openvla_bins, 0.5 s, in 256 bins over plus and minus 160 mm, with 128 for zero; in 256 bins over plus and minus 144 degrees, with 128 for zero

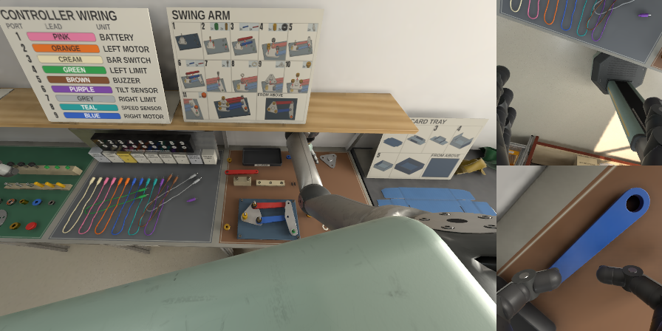R 265 -50 895, 3 44 90, 79 54 -29, 31, tips 0 -25 129, 23 102 129, 0 23 130, -23 101 131. L -486 21 268, 0 56 83, 97 -19 13, 126, tips 0 76 145, 23 -74 147, 0 -74 147, -23 -74 147. Base. Head -13 56. Camera 1537, 0 -56 -83

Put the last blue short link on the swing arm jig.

142 127 139 123 147 163 63 128 128 128 128 128 128 128 128 128 128 128 128 129 128 128 128 128 128 255 128 128 128 128 128 128 128 128 128 128 128 128 128 128 128 128 128
